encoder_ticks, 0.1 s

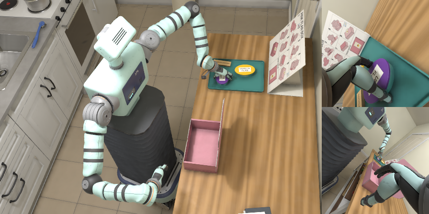R joints 16 57 4 100 153 -121 -28, 361 -322 1052, -2 26 -97, -8 96 26, 69, tips 12 -2 104, 18 80 106, 3 80 105. L joints 63 87 -111 118 28 -62 121, 361 446 881, -6 23 -97, -96 -27 -1, 81, tips 13 9 104, 18 -90 104, 4 -85 105. Torso joints 341. Base. Camera 802 -784 2454, -36 47 -81, 88 45 -13
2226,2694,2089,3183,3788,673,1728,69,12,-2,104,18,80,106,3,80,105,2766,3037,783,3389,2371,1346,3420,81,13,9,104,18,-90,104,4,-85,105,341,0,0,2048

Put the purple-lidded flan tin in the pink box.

2226,2694,2089,3183,3788,673,1728,69,13,-2,104,18,80,105,3,80,105,2765,3037,783,3389,2370,1347,3421,79,13,10,103,18,-89,104,4,-84,105,341,0,0,2048
